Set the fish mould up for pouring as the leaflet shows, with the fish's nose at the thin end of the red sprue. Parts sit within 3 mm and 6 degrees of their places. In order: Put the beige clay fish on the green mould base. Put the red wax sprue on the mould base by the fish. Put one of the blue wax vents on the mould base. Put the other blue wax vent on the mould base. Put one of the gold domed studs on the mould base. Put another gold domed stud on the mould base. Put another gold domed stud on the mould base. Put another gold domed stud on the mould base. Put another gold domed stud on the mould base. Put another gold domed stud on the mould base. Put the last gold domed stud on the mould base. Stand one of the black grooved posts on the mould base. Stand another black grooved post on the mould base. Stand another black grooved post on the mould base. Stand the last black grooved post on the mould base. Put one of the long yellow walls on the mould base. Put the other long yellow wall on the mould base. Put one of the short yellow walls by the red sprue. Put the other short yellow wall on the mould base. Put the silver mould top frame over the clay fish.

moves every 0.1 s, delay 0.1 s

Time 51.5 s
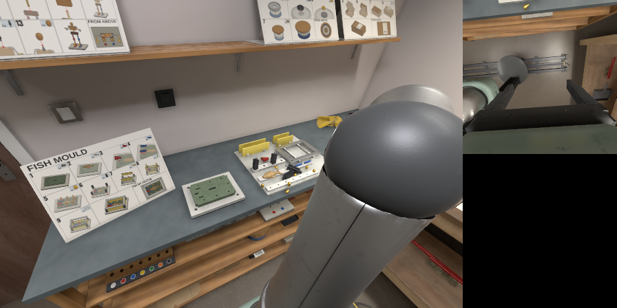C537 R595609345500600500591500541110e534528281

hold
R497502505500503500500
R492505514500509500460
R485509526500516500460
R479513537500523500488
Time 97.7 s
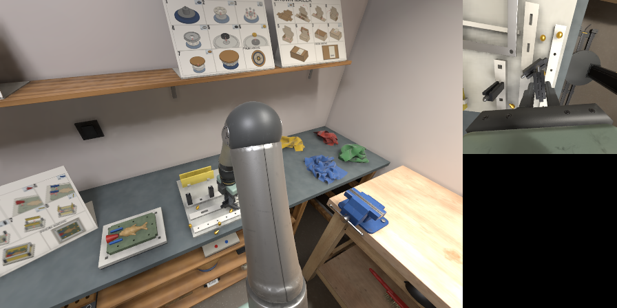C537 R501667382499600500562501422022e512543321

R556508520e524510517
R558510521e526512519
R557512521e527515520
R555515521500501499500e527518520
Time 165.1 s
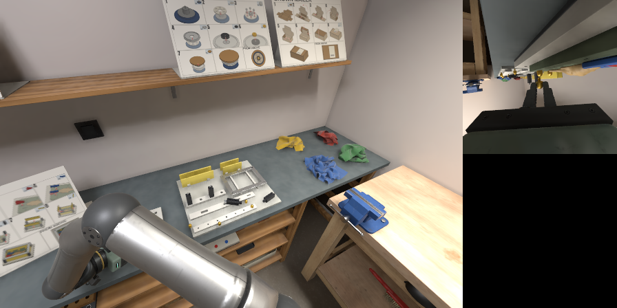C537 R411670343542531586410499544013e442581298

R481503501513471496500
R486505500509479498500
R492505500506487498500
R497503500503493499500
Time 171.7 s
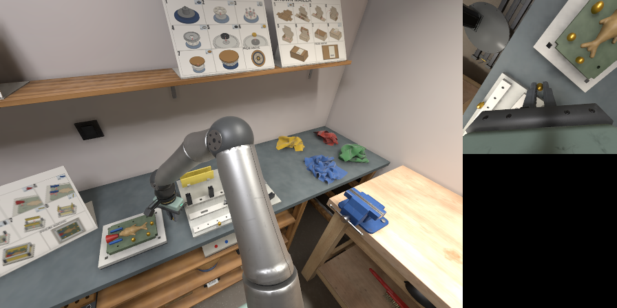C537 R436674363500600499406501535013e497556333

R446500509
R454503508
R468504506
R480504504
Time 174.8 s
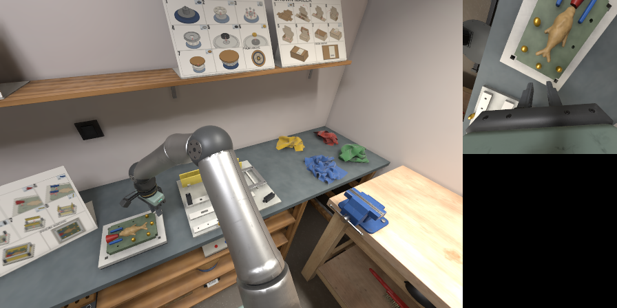C537 R427669367499600500419499559027e493556331

R564501495499524500500
R565502495500524500500
R565505495500524499500
R564507495499524499500
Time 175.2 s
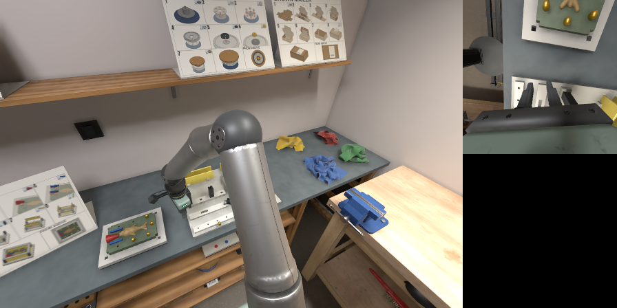C537 R452670365499600500442499582027e503548325

R561508496499522500500
R556508496500521500500
R543507496500516499500
R529505498500510499500
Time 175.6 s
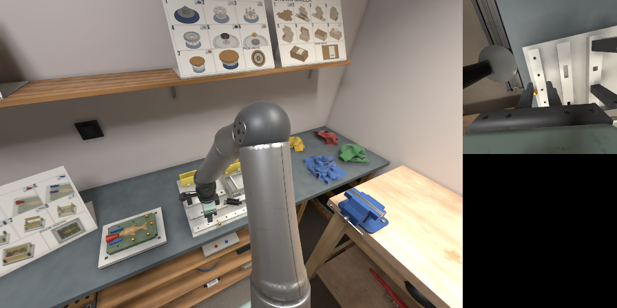C537 R479673363499600500474499597027e514542320

R515502499500505499500
R504500500500502500500
hold
hold
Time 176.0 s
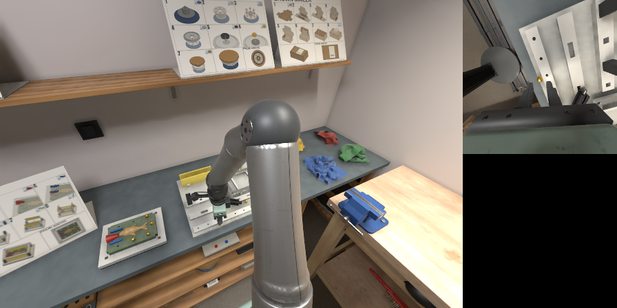C537 R487674363500600500484499599027e516541319

R500506500
R500512500
R499517500
R499518500
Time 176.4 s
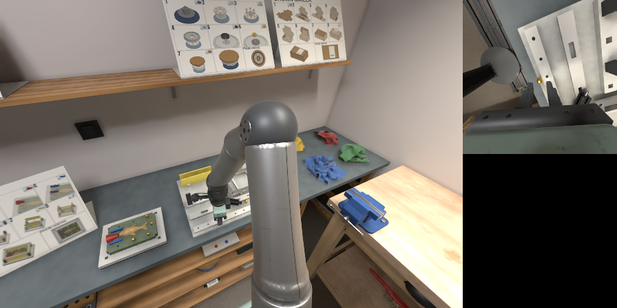C537 R487678363500600500484500599027e515544323

R500514500
R500508500
R500504500
hold
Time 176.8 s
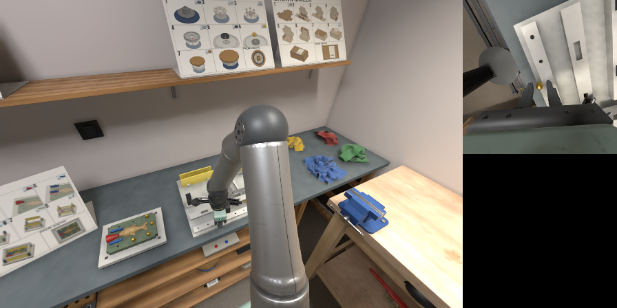C537 R487683363500600500484500599027e513546326

R500500500
R500500500500500500474
hold
hold
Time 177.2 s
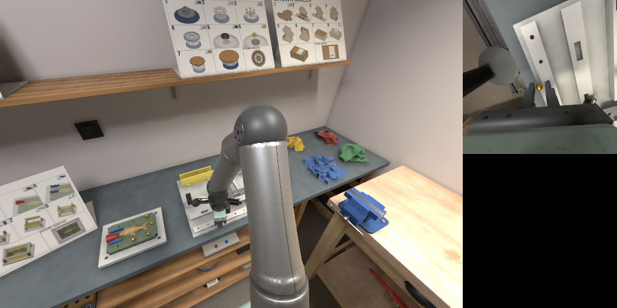C537 R487683363500600500484500599013e513546326

hold
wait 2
R499494500
R499488500
R497483499
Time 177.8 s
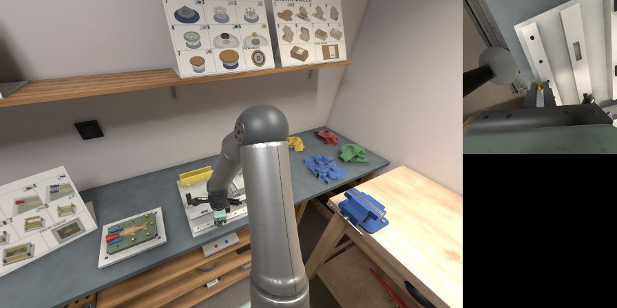C537 R487681363500600500484499599013e514545324

R492480500499502500500
R481480500499505500500
R469484500500508500500
R455489500500511499500
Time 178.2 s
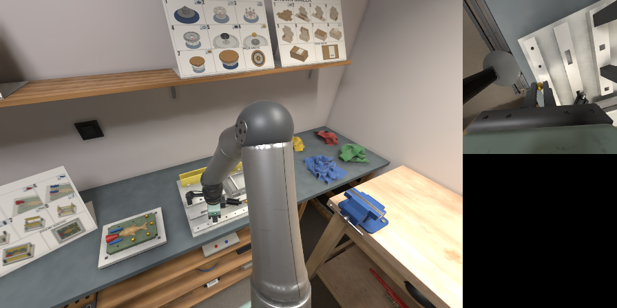C537 R478672362500600500491500600013e512542319

R445493501500513500500
R440495500500514500500
R439495500500515500500
R438497500500515500500
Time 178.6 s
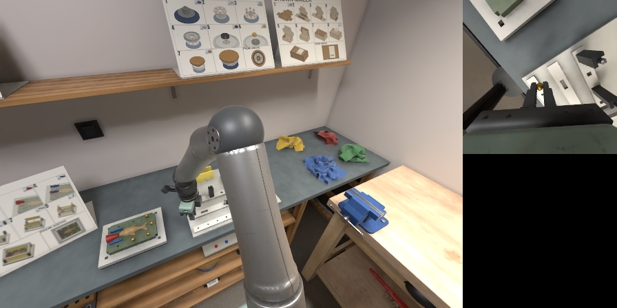C537 R453670363500600500513500599013e497545320

R437498500500515501500
R438499500501515501500
R438499499501515500500
R438502500500515500500
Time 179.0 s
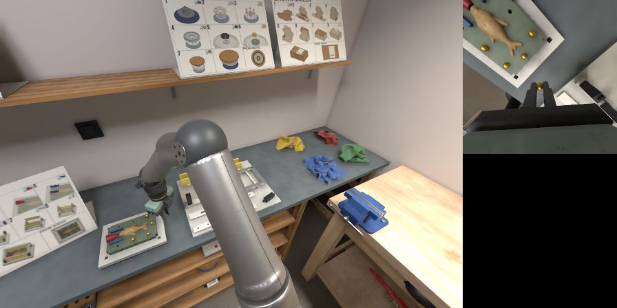C537 R425669362500600500536500593013e481553320

R439504500500515501500
R444508500500514501500
R452510500501512500500
R466510501501508500500
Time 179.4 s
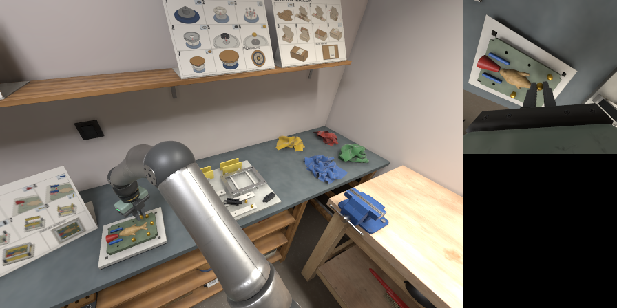C537 R402671362500600500553500585013e469563321

R478507500500505501500
R490504500
hold
hold
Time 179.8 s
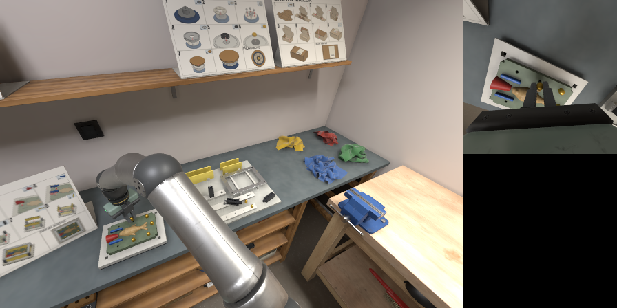C537 R394674362500600500558500581013e461571321

hold
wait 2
R500502500
R500506500501501500500
R500508501
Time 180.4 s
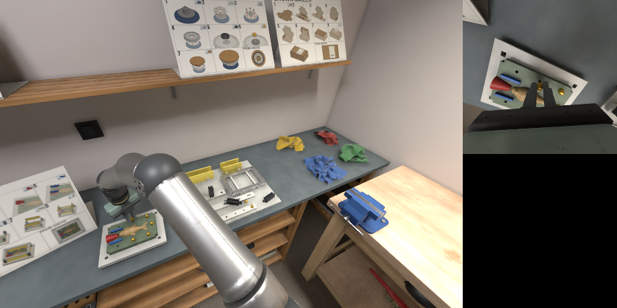C537 R394675363500600500558500581013e461571321

R500508500
R500508500
R500507500
hold
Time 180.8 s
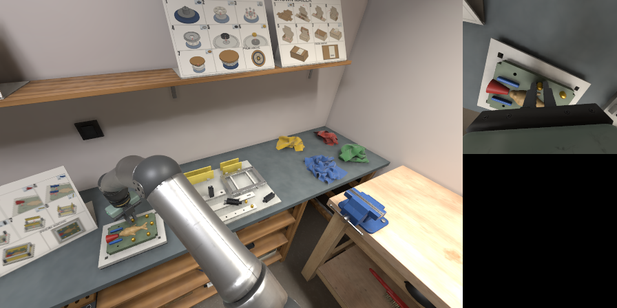C537 R394678363500600501559500581013e460573321

hold
R500500500500500500510
R500500500500500500508
hold
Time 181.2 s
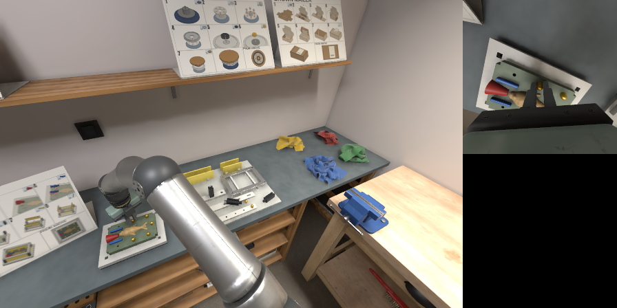C537 R394679363500600501559500581021e460573321

hold
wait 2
R501494500
R503488500
R511484502500501500500
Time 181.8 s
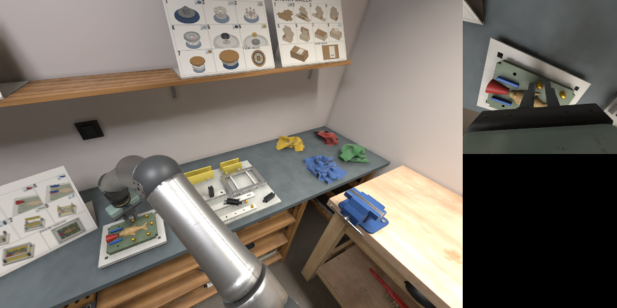C537 R395677363500600501559500581021e460572321

R521483504500503500506
R535485506500504500500
R547489508500505500500
R556493510499506500500
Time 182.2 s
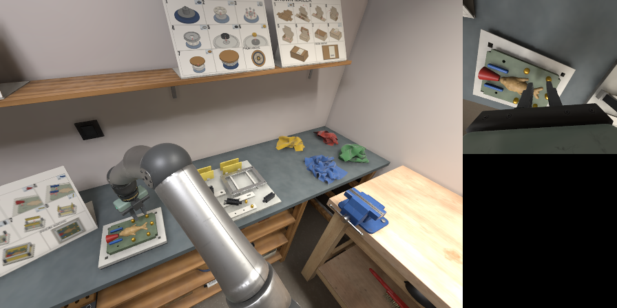C537 R410670365500600501564500577027e470561320

R560496510499507500500
R561498510500507499500
R561498510500507499500
R562498511500507500500
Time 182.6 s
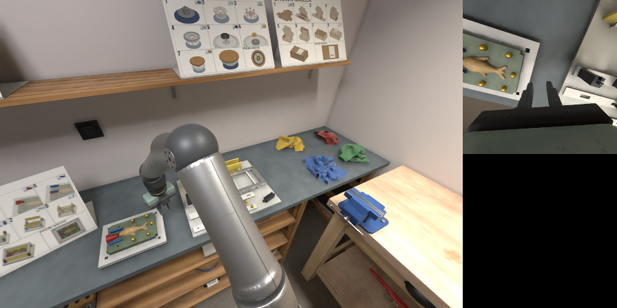C537 R433669369500600501571500571027e481553320

R563499511500507500500
R561501511499507499500
R560502511499507499500
R562502511500507500500
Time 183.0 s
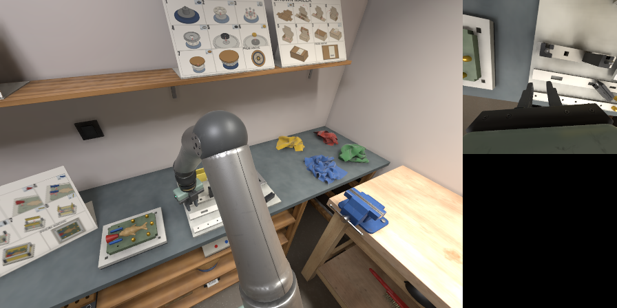C537 R461669374500600500578500563027e494547320

R562503510500507500500
R561504510500507500500
R561505511500507500500
R562506510500507499500
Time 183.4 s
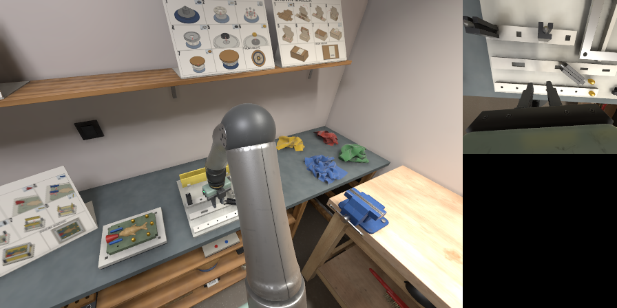C537 R492670379499600500585500553027e510544322

R561506511500507499500
R557506510500507500500
R552506509500506500500
R541505507500505499500
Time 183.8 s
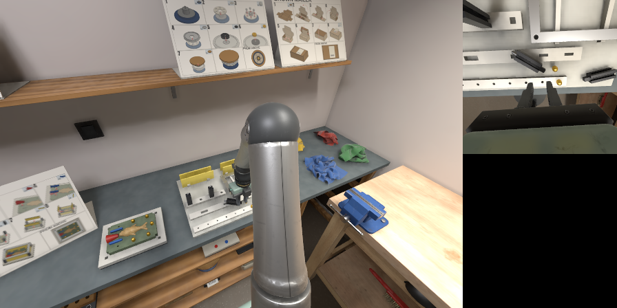C537 R517673384500600500590500544027e521545325

R527503505500504499500
R513502502
R504501500500500500500
R500500500
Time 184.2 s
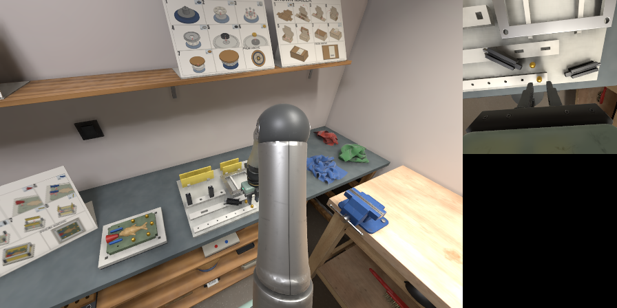C537 R525674385500600500591500541027e524546326

hold
hold
R499506500
R499512501
R499516501
